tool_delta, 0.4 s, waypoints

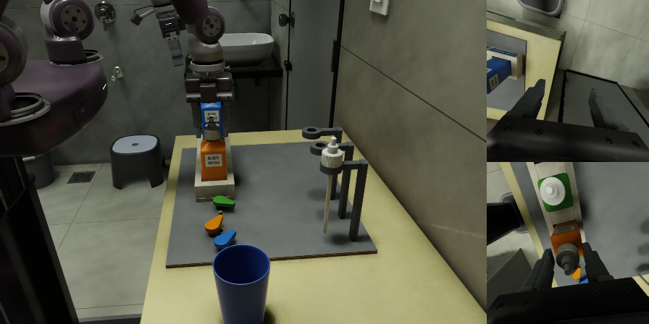R -76 333 777, 0 100 -1, 100 0 3, 48. L -203 261 1162, 14 99 3, -17 0 99, 73. Base. Camera 1420, -1 47 88, 100 2 0

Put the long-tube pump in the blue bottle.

R500500493500500500501 L500500500 B500500500
